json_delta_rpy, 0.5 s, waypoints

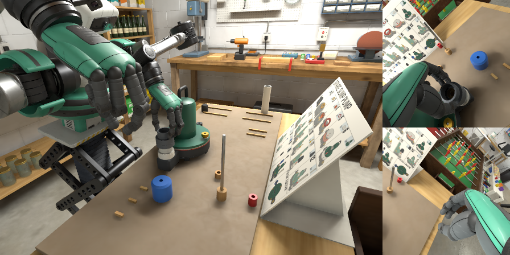R 539 -355 1125, 0 0 -100, 100 8 0, 16, tips 15 32 124, 24 63 125, 6 62 125, -10 40 66, -22 39 59. L 434 -83 965, -10 -5 -99, -98 18 9, 41, tips 14 -19 124, 24 -73 126, 6 -76 126, -10 -40 66, -22 -39 59. Base. Camera 757 -577 1254, -38 81 -43, 91 42 -3

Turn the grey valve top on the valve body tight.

{"right": {"position": {"x": 0.7, "y": 1.2, "z": -0.1}, "rotation": {"roll": -0.1, "pitch": 0.0, "yaw": 0.0}, "grip": 0.17, "thumb": {"thumb_x": -0.1, "thumb_y": 0.1, "thumb_z": 0.0}, "index": {"index_x": -0.2, "index_y": 0.0, "index_z": 0.4}, "middle": {"middle_x": 0.0, "middle_y": -0.1, "middle_z": 0.0}, "ring": {"ring_x": 0.0, "ring_y": 0.1, "ring_z": 0.1}, "little": {"little_x": 0.5, "little_y": 0.1, "little_z": -0.9}}, "left": {"position": {"x": 0.4, "y": 0.3, "z": -0.4}, "rotation": {"roll": -0.1, "pitch": 0.4, "yaw": -58.4}, "grip": 0.20, "thumb": {"thumb_x": 3.6, "thumb_y": -35.4, "thumb_z": -11.8}, "index": {"index_x": -2.1, "index_y": 19.5, "index_z": -5.8}, "middle": {"middle_x": 0.0, "middle_y": 17.7, "middle_z": -5.9}, "ring": {"ring_x": 0.0, "ring_y": 0.0, "ring_z": -3.0}, "little": {"little_x": 1.0, "little_y": 0.0, "little_z": -2.0}}, "base": {"forward": 0.1, "left": 0.0, "turn_left": 0.0}}
